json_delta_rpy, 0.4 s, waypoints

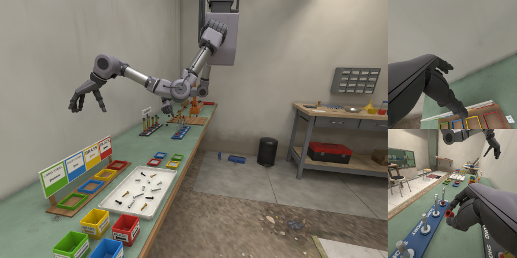R 311 -179 116, -46 27 -85, 17 96 22, 4, tips 13 33 124, 22 60 125, 5 45 63, -12 43 56, -28 40 51. L 593 425 283, 0 0 -100, -100 0 0, 96, tips 15 12 123, 26 -105 124, 5 -106 125, -16 -106 122, -40 -102 103. Base. Camera 110 1223 464, 2 -95 -31, -100 -3 2

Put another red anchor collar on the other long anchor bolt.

{"right": {"position": {"x": -46.1, "y": 38.3, "z": 30.8}, "rotation": {"roll": -8.3, "pitch": 24.3, "yaw": -16.0}, "grip": 0.00, "thumb": {"thumb_x": 4.8, "thumb_y": 18.6, "thumb_z": -6.8}, "index": {"index_x": -2.0, "index_y": -18.8, "index_z": -7.9}, "middle": {"middle_x": 0.0, "middle_y": -0.3, "middle_z": 0.6}, "ring": {"ring_x": 0.2, "ring_y": -0.6, "ring_z": 0.4}, "little": {"little_x": 0.1, "little_y": 0.4, "little_z": 0.1}}, "left": {"position": {"x": 0.0, "y": 0.0, "z": -0.1}, "thumb": {"thumb_x": 0.0, "thumb_y": -0.1, "thumb_z": 0.0}}}
